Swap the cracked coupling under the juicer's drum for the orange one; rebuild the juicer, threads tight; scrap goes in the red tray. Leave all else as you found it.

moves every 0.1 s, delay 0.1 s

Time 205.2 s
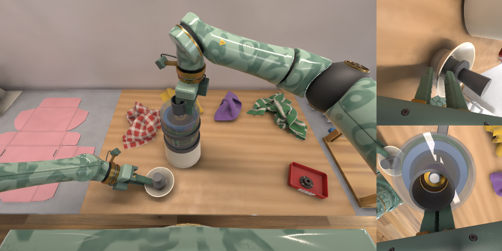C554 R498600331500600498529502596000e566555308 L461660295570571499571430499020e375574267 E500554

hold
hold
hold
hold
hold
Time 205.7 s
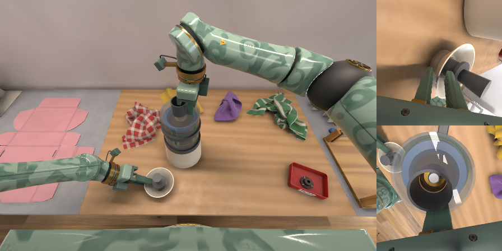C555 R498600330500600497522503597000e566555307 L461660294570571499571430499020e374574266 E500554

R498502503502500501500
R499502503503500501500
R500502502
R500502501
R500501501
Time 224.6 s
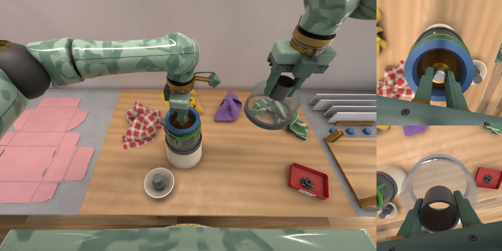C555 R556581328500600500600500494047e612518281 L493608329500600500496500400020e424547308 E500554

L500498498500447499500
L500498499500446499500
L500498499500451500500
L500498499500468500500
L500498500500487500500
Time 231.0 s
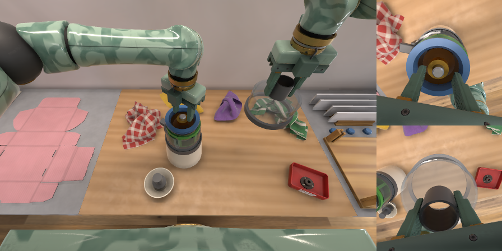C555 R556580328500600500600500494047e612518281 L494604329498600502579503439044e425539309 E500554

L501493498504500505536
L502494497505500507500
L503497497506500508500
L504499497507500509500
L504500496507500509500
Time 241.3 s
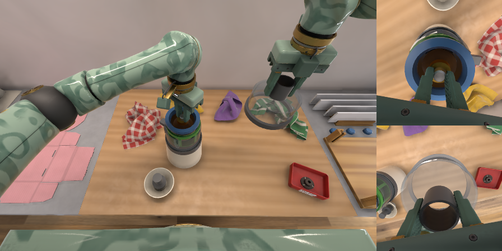C555 R556580328500600500600500494047e612518281 L493607330500600500426500567020e427565305 E500554

L500499499500444500500e496487503
L500498500501444500500
L500498499501443500500
L500498499500443500500
L501498499500444499500
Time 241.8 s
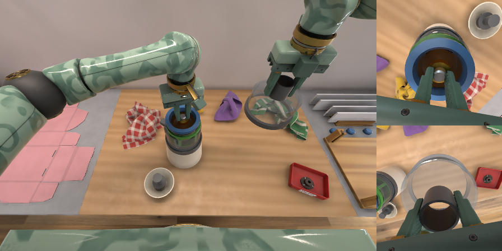C555 R556580328500600500600500494047e612518281 L493607330500600500407500464020e425558307 E500554

L500498500500444499500e499488502
L500498500500444500500
L500498500500444500500
L501498500501443500500
L501498500501443499500
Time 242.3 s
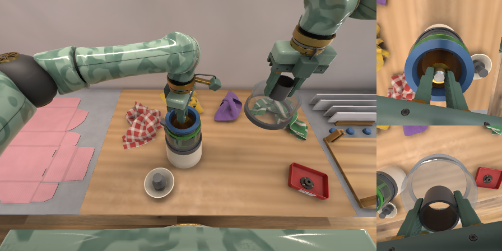C555 R556581328500600500600500494047e612518282 L493608330500600500469500405020e424551308 E500554

L500498500500443499500
L499498500500444499500
L499498500501444500500
L500498500501443500500
L500498500500443500500
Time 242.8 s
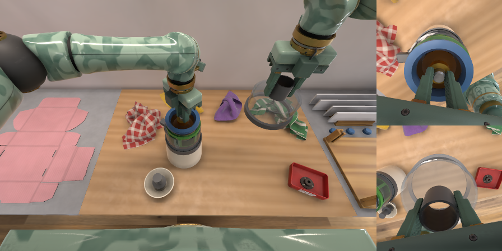C555 R556581328500600500600500494047e612518282 L493608330500600500571500429020e425542309 E500554

L500498499500444499500e501486500
L500498499500443500500
L500498499500443500500
L501498499500444499500
L501498499501448500500
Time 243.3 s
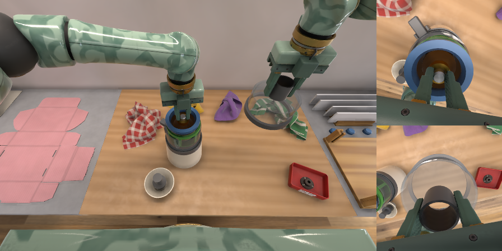C555 R556581329500600500600500494047e612518282 L493608330500600500599500512020e426534309 E500554

L501498499500466500500
hold
hold
hold
L501498500501499499525
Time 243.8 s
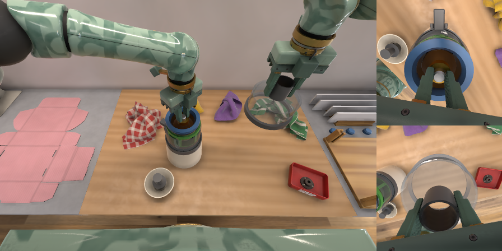C555 R556581328500600500600500494047e612518282 L493608330499600499576501565019e428530309 E500554

hold
hold
hold
L499500499500512500500
L500500499500532501500
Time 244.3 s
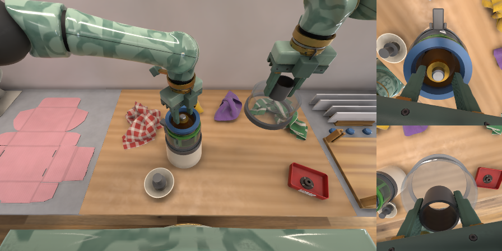C555 R556581329500600500600500494047e612518282 L493607330500600500575500566044e427530309 E500554

L500500499500548501500
L500500500500553500500
L499500500500553500500
L500500499500554501500
L500499499500554501500e497518500
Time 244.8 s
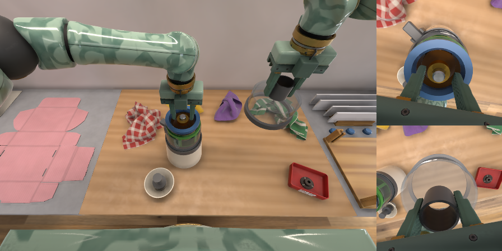C555 R556581328500600500600500494047e612518282 L493607330500600500599500484044e426536309 E500554

L500499500500553500500
L499500500500554500500
L500500499500554500500
L500500499500554501500
L500499499500553501500
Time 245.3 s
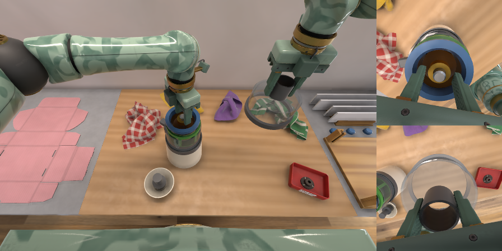C555 R556580328500600500600500494047e612518281 L493607330500600500551499414044e424545309 E500554

L500499499500554500500
L500500499500554500500
L500500500501554500500
L500500500501554500500
L500500499500554500500e502517497
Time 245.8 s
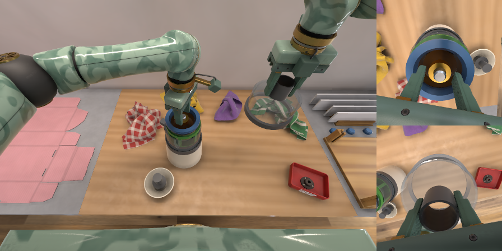C555 R556580328500600500600500494047e612518281 L493607330500600500458500409044e424551308 E500554

L500500499500553501500
L500500499500554501500
L499499500500553500500
L499500500500553500500
L500500499500553500500e503516496
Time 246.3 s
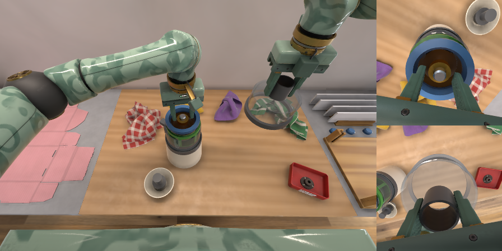C555 R556581328500600500600500494047e612518281 L493607330500600499401500484044e425559306 E500554

L500500499500553500500
L500500499500554500500
L500500499501554500500
L500499499500554500500e506515494
L500499499500553500500
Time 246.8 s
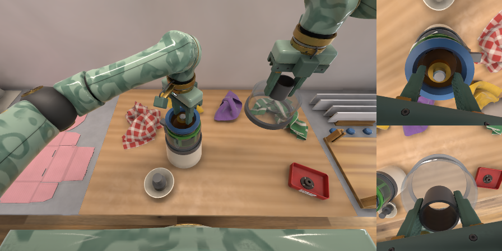C555 R556580328500600500600500494047e612518281 L493607330500600500439500579044e427566304 E500554

L500500500500553500500
L500505500500542500500
L499512500500522500500
L498516499
L499514499
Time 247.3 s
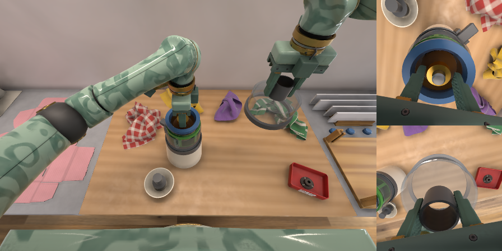C555 R556581328500600500600500494047e612518282 L493610330500600500502500600044e430574301 E500554

L500510499
L500510499e503511495
L499512500500500501497
R500499501 L499512500500500501508
hold
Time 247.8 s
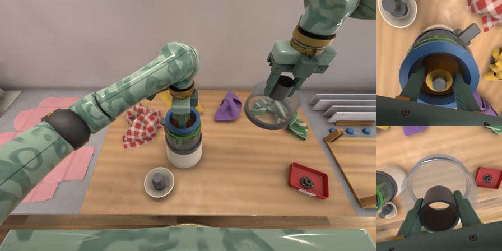C555 R556581329500600501600500494047e612518282 L493612330500600500501500600045e431578300 E500554

hold
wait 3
L499512500500494500500
L499512500500488500500
L500512499500483500500
L501511499500479501500
